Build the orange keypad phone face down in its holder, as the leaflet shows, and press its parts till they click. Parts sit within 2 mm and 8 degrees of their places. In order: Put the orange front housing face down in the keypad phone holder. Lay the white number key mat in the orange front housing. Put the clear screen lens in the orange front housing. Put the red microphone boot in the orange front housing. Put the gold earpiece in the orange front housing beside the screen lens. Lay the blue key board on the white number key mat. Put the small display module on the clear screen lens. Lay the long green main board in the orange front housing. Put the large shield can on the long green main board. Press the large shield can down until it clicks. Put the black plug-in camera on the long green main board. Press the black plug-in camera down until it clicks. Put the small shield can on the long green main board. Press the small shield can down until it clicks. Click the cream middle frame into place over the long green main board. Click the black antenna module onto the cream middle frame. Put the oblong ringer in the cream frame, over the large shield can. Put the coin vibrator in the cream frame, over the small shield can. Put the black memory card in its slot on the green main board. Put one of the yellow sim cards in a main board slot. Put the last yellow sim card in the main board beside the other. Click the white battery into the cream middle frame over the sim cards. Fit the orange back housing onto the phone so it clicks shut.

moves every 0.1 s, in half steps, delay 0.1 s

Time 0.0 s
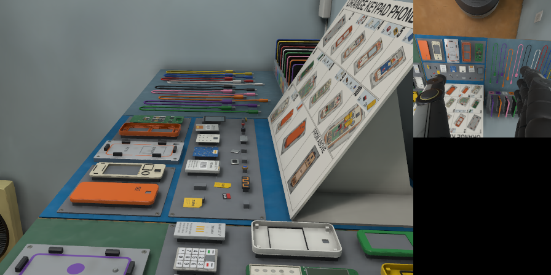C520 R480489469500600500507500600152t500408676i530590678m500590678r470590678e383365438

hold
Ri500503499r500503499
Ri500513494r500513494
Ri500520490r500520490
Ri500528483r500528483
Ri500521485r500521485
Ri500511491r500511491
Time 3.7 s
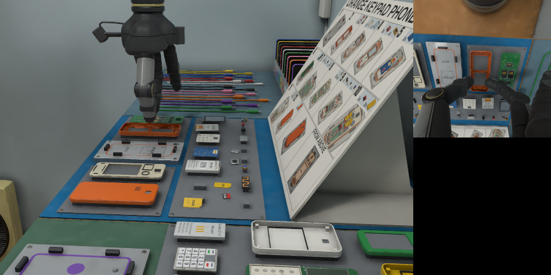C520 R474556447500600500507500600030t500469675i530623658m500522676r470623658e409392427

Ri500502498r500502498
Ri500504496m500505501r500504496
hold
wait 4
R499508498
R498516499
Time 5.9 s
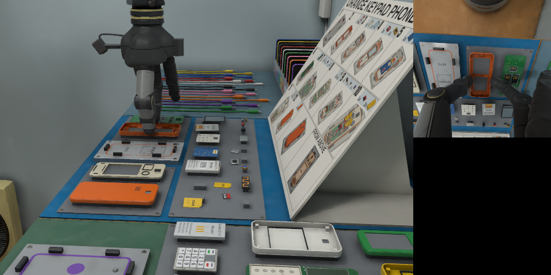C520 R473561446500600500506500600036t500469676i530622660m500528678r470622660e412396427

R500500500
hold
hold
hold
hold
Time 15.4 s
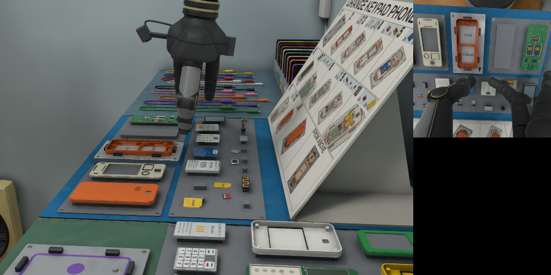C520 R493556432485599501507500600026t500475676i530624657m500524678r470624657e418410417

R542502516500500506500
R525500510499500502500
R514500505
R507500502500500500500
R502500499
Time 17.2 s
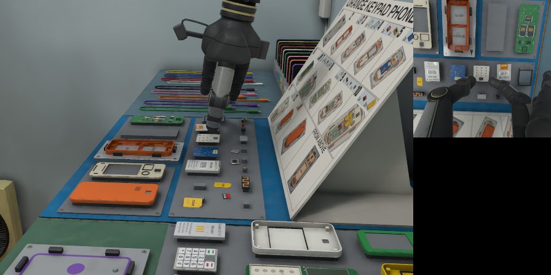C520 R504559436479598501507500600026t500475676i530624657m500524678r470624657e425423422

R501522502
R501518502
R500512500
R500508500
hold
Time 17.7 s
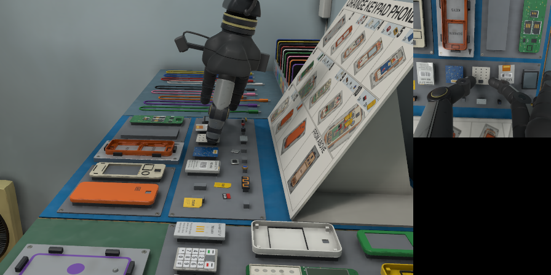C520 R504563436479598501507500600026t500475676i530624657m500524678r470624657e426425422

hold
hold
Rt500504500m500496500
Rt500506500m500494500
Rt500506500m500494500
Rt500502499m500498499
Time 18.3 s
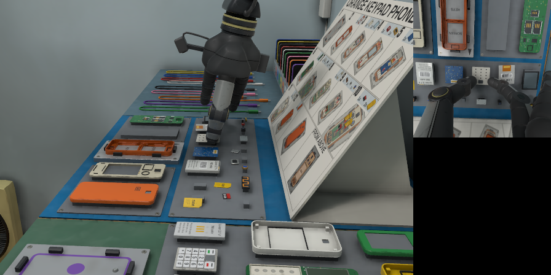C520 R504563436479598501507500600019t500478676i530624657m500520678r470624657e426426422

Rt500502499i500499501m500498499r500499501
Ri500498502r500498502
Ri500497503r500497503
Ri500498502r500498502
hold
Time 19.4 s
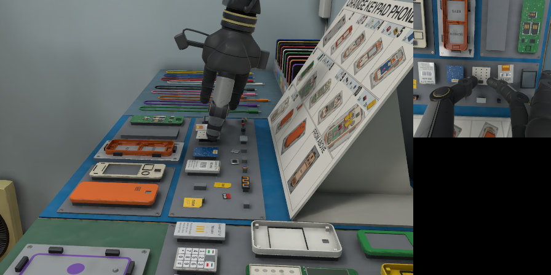C520 R503560436479598501507500600018t500479676i530622660m500520678r470622660e426423422

R452474484501500487500
R427480476499500482500
R413492472499500480500
R407500472500500477500
R407498470500498477500
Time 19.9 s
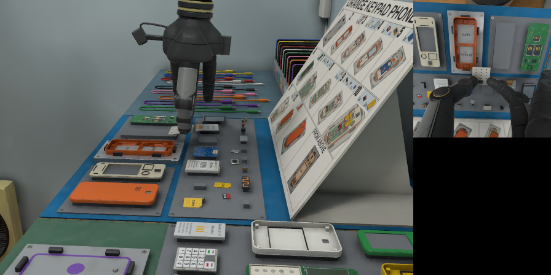C520 R488557431493600500507500600018t500479676i530622660m500520678r470622660e416406418

R407498470500498479500
R410500473499500480500
R425504477500500484500
R448508485499500488500
R475514490
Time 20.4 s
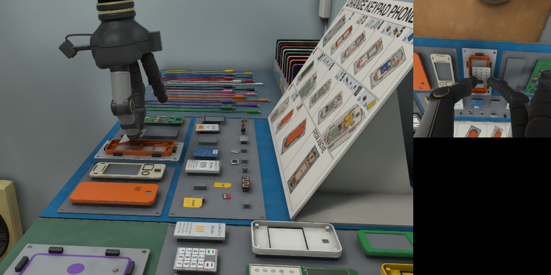C520 R466557424512599500506499600018t500479676i530622660m500520678r470622660e401388417

R491516496499500498500
hold
R500506500
hold
hold
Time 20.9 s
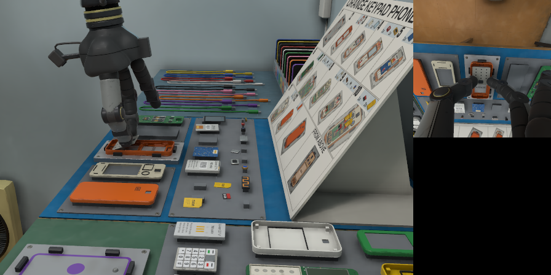C520 R465560424513599500506500600018t500479676i530622660m500520678r470622660e402388417

hold
hold
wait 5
R499500498
R499500496
R499500498
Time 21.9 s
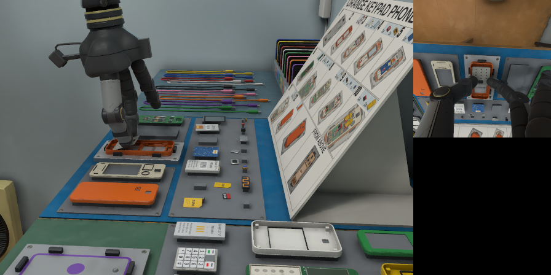C520 R465560423513599500506500600018t500479676i530622660m500520678r470622660e402388417

hold
R501500502
hold
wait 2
R500502500
R500506500
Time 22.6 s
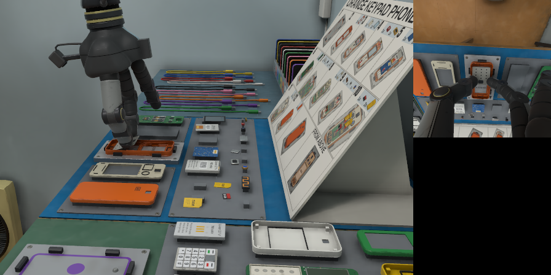C520 R465560423513599500506500600018t500479676i530622660m500520678r470622660e403389417

hold
hold
hold
R496498501501500496500
R494500502
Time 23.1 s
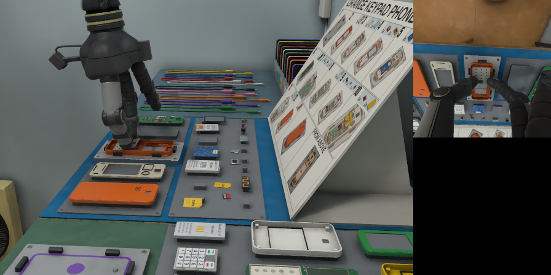C520 R465561423513599500506500600018t500479676i530622660m500520678r470622660e403389417

hold
R498500501499500498500
hold
hold
hold
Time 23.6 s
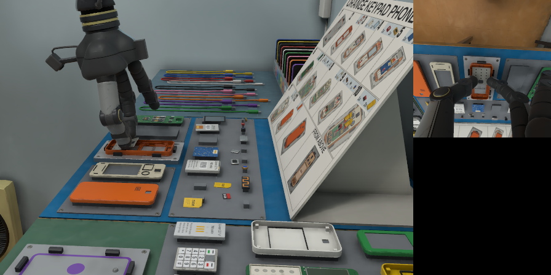C520 R464561424515599500506499600018t500479676i530622660m500520678r470622660e403388419

Rt500501499i500501499m500498499r500501499
R500500500t500499500i500502498m500500499r500502498
Rt500498500i500503497m500501500r500503497
Rt500498500i500504496r500504496
hold
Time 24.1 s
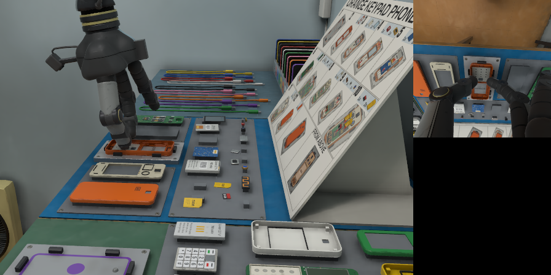C520 R464561424515599500506499600020t500478676i530621660m500520678r470621660e403388419

Ri500505496m500501500r500505496
hold
Ri500503497r500503497
R500496500
R500492500
R500488500
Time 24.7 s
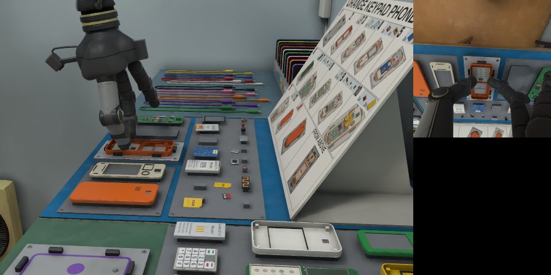C520 R465560424515599500506499600022t500477676i530625656m500521678r470625656e402388419

R500484500
R499480498
R499480498
R500484500
R501490502
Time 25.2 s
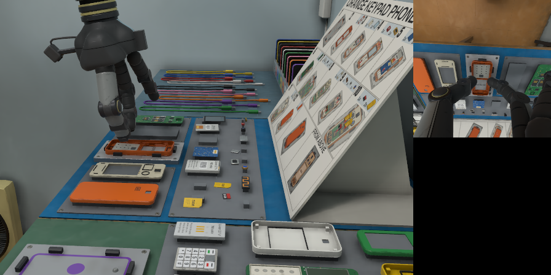C520 R464556423515599500506499600022t500477676i530625656m500521678r470625656e399385418

hold
R500498500
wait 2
Rt500496500m500504500
Rt500493500m500507500
Rt500490500m500510500
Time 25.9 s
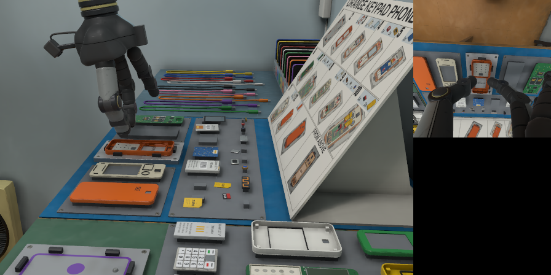C520 R465555424515599500506499600023t500476676i530625656m500522678r470625656e399384418

Rt500489500m500511500
Rt500488500m500511500
Rt500488500m500511500
Rt500488500m500512500
Rt500488500m500512500
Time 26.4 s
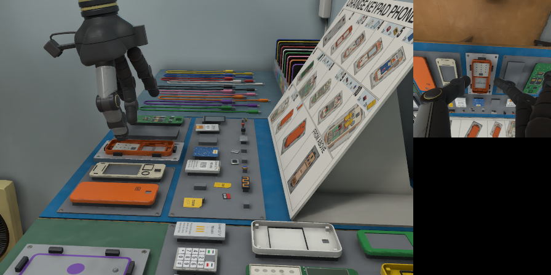C520 R465555424515599500506499600057t500459676i530625656m500539678r470625656e399384418

Rt500487500m500512500
R498500492499500502500t500487500m500512500
R498500476497500505500t500487500m500511500
R497498457496500509500t500488500m500511500
R495498443497500511500t500488500m500511500
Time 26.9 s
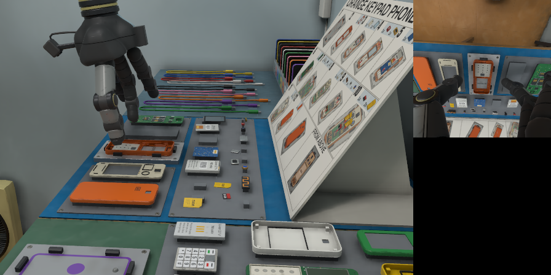C520 R464555422514599499506500600089t500443676i530625656m500556678r470625656e399385417

R495498437495502512500t500488500m500512500
R493500436495502512500t500487499m500512499
R496498439495502512500t500486499m500512499
R494500450496500509500t500488500m500511500
R496500464496500507500t500487500m500511500
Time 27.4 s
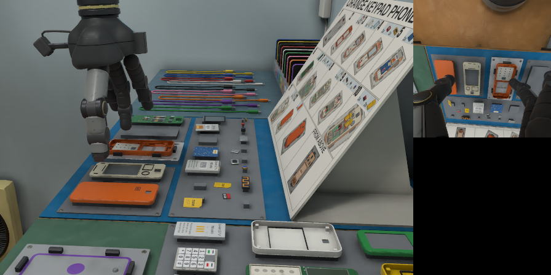C520 R463555405503600495507505600129t500423676i530625656m500575678r470625656e397388407

R498500478t500491501m500511500
R501498487499500502500t500489500m500510500
Rm500506500
R499500498
hold
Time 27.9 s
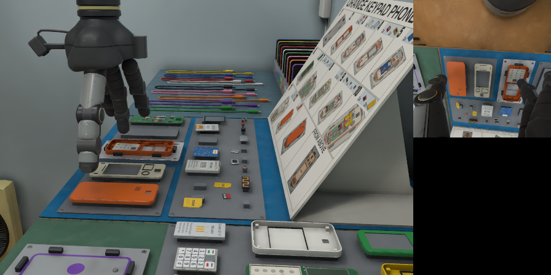C520 R462555400500600494506506600152t500408676i530625656m500591678r470625656e397389406

hold
hold
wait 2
R500514500
R500528500
R500532500
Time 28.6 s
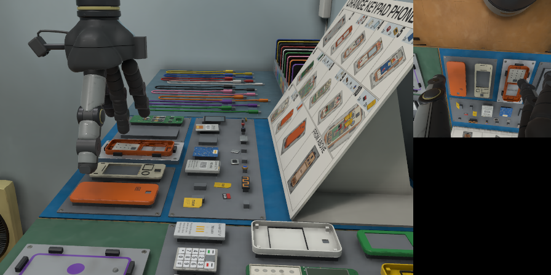C520 R462556400500600494506506600152t500407676i530625656m500591678r470625656e399391406

R500526500498500501500
R500516500
R500510500
hold
R500502500
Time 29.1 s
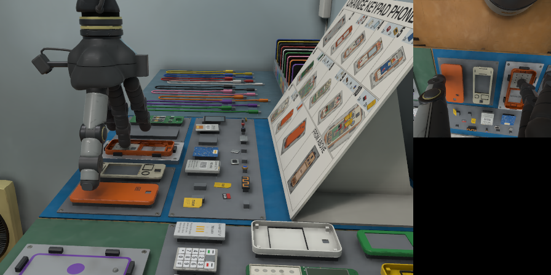C520 R462561400500600493506507600152t500407676i530625656m500591678r470625656e401394406

R504500501
R509500502
R511500503
R512502505m500499501
hold
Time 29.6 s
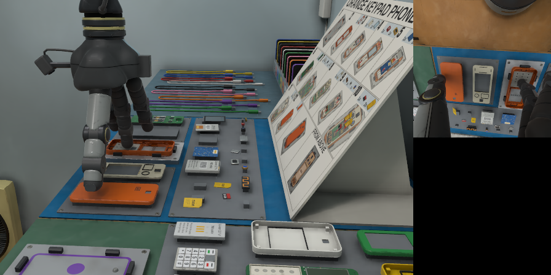C520 R464561400500600493506507600152t500407676i530625656m500591678r470625656e402394406

R502500501
Rm500499500
hold
hold
R500496500
R500492500
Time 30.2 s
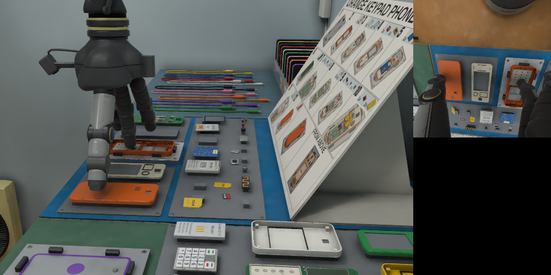C520 R465562401500600493506507600152t500407676i530625656m500590678r470625656e402395406

R500484500
R500478500
R500474500
R500474500m500501500
R500480500
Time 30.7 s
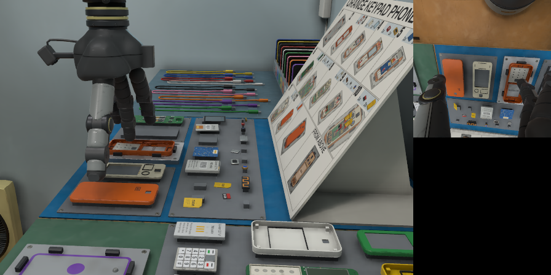C520 R465557401500600493506507600152t500407676i530625656m500590678r470625656e400392407

R499490498
R499496498
Rm500499500
hold
hold
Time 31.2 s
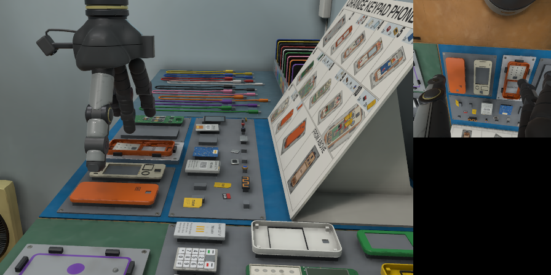C520 R465554401500600493506507600152t500407676i530625656m500590678r470625656e399390407

R493516498
R487530497
R487534497
R494526500
R496516499
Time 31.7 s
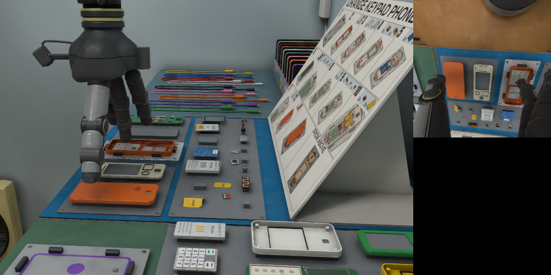C520 R463559400499600493506507600152t500407676i530625656m500590678r470625656e400392407

R498510501
R500504500
hold
R504502501500502500500
R509502502
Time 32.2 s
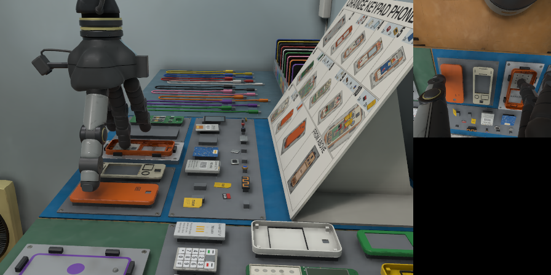C520 R462562400500600493506507600152t500407676i530625656m500590678r470625656e401394406

R513500503
R511500503
R507500502
hold
hold
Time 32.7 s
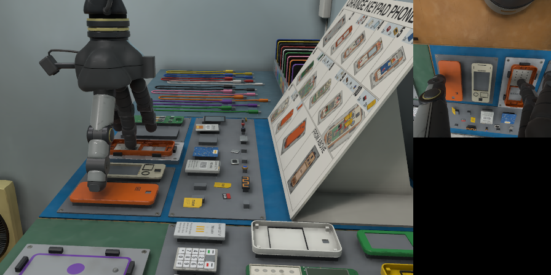C520 R465562401499600493507507600152t500407676i530625656m500590678r470625656e402395406

hold
R500496500
R500490500m500501500
R500482500
R501478502
R501476502m500499500
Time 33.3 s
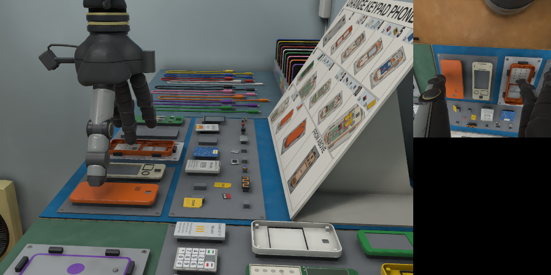C520 R465559401500600493507507599152t500407676i530625656m500591678r470625656e401393407

R500476500
R499482498
R499488498
R500496500
hold
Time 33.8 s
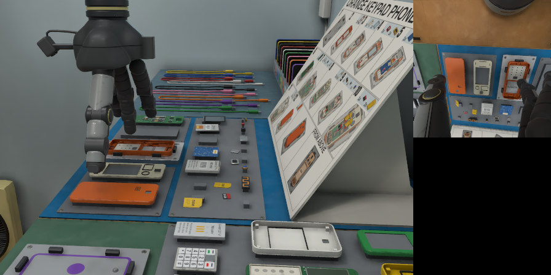C520 R465555401500600493507507599152t500407676i530625656m500590678r470625656e399390407

hold
R511500516501500502500t500504500m500496500
R522502533501498504500t500508500m500493500
R536502554502498506500t500510499m500491500
R543502565502500506500t500510499m500490500
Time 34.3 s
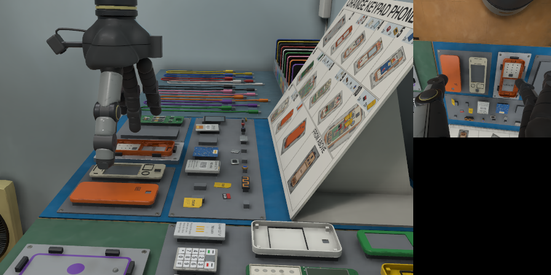C520 R468555405498600493506507600148t500413677i530625656m500584678r470625656e400391408

R546502570504500505500t500509499m500490500e531526521
R546502570504498505500t500508500m500490500e532528518
R545504566504498505500t500507500m500490500
R546502570502498506500t500506500m500489500
R544504571502500506500t500507500m500489500
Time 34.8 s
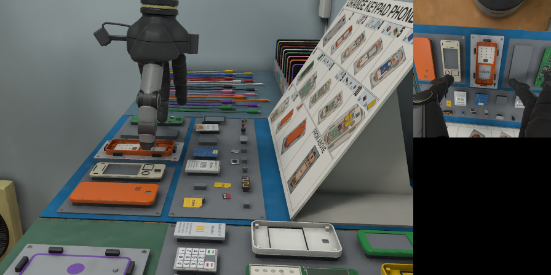C520 R479556423493600496505505600119t500426676i530625656m500568678r470625656e408398414

R546502568502500506500t500507500m500489500
R546502568504500505500t500508500m500489500
R546502568504498505500t500508500m500489500
R546502568504498505500t500509500m500489500
R546502568504498505500t500509500m500489500
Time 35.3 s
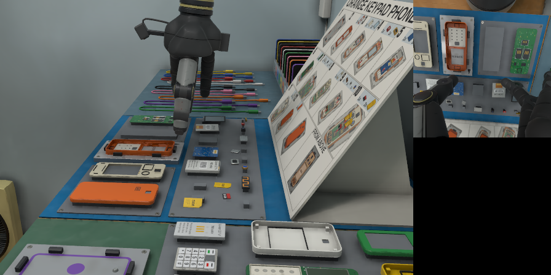C520 R491556441487599498504503600093t500436676i530625656m500551678r470625656e417406423

R546502568504500505500t500509500m500488500
R546504570502500506500t500509500m500488500
R546504568502500506500t500509500m500488500
R543504567502498506500t500509500m500488500
R535502553503498503500t500510499m500488499
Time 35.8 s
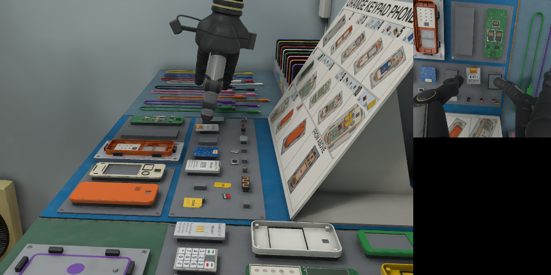C520 R503557460481598500503501600060t500449676i530625656m500532678r470625656e427420435

R525500537503500503500t500511500m500493500
R514500521t500512500m500494500
R510500514t500512500m500496500
Rt500512500
R503500503t500512500m500498500
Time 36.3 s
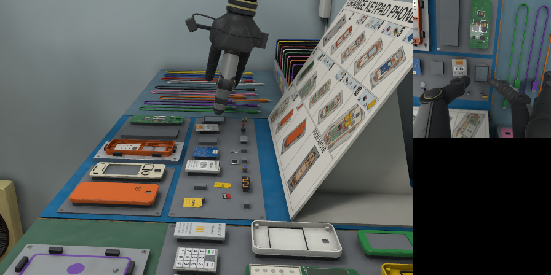C520 R507557466479598501503500600036t500464676i530625656m500523678r470625656e430424438

Rt500502499i500499501m500498499r500499501
Rt500508497i500496503m500486495r500496503
Rt500502500i500500501m500499500r500500501
Rt500504500m500503501
Rt500503501
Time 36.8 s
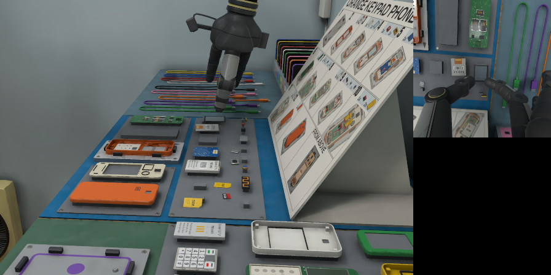C520 R508557466479598501503500600022t500473675i530624658m500518677r470624658e430424438

Rt500504499i500500501m500495498r500500501
Rt500512496i500494505m500480492r500494505
Rt500501500i500499500m500502501r500499500
Ri500502498r500502498
R500508500i500505496r500505496
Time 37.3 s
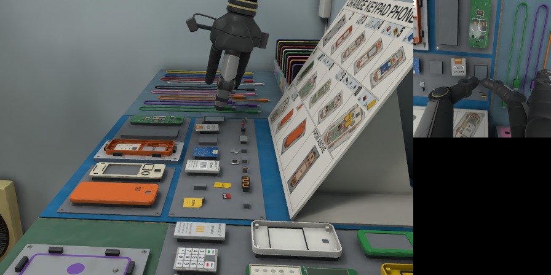C520 R508557466479598501503500600010t500480674i530618663m500513675r470618663e430424438

R498518501i500505496r500505496
R498524501t500499501i500505496r500505496
R500522500i500503497r500503497
R502516499
R500512500
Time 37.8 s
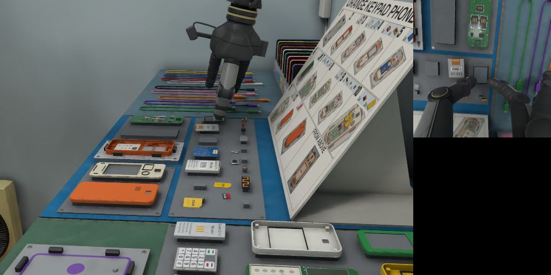C520 R507562466479598501503500600022t500476676i530624658m500521678r470624658e431427439

R500508500
hold
R499502498
hold
hold
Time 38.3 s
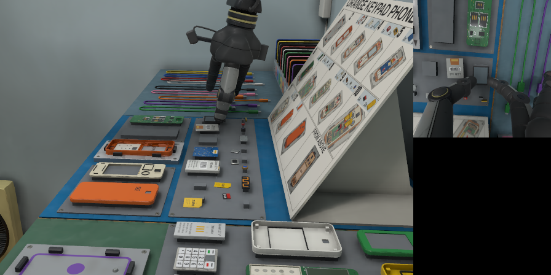C520 R508563466479598501503500600022t500476676i530625657m500521678r470625657e431428439

hold
Rt500504500m500497500
Rt500505500m500495500
Rt500505500
Rt500505500m500495500
Rt500501499i500499501m500498499r500499501
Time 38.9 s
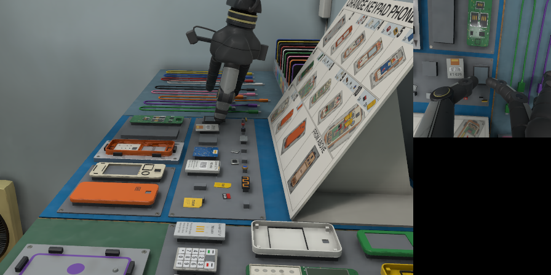C520 R508563466479598501503500600015t500480676i530625657m500518678r470625657e431428439

Ri500498502r500498502
Ri500497503r500497503
Ri500497503r500497503
Rt500501500i500498501r500498501
hold
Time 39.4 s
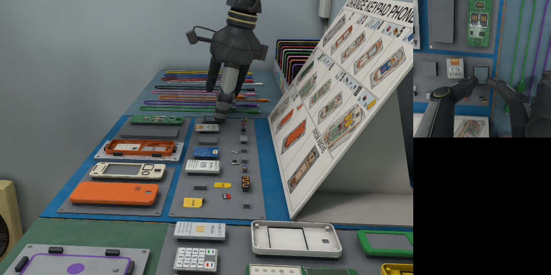C520 R507563466479598501503500600015t500480676i530622659m500518678r470622659e431428439

hold
R500496500
R500492500
R498484501
R497478497
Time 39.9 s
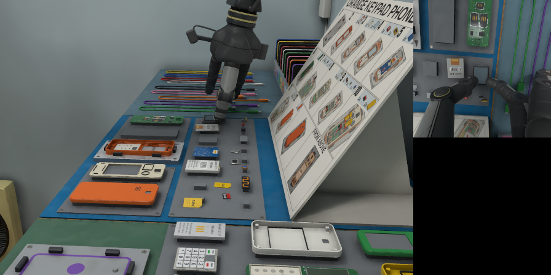C520 R508563466479598501503500600015t500480676i530616664m500518678r470616664e431428439

R486472479499500496500
R472474458500500492500
R455482436499502490500
R445492422499502488500
R442498418500502485500
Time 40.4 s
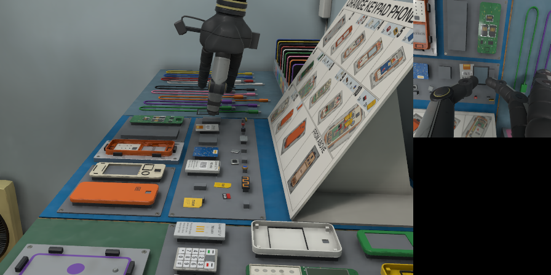C520 R501557457485599500504500600015t500480676i530616664m500518678r470616664e424413431

R442498418500502485500e453444440
R444498416500502485500
R444500416500502485500
R442498418500502485500
R443500422499502488500
